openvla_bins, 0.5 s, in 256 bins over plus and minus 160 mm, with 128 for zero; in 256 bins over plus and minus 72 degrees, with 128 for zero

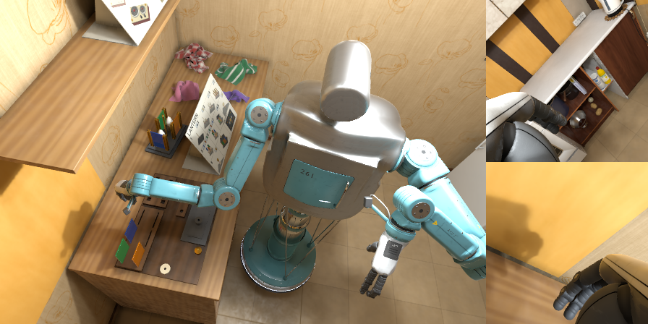R -439 146 1181, -6 57 82, -83 -49 28, 20, tips 15 29 124, 24 64 125, 6 65 125. L 330 283 806, -7 57 82, 33 -76 56, 96, tips 15 12 123, 21 -106 124, 4 -106 125. Base. Camera 1271, 7 -57 -82

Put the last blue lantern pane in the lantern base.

122 187 124 130 109 100 52 128 128 128 128 128 128 128 128 128 128 128 128 128 128 128 255 128 128 128 128 128 128 128 128 128 128 128 128
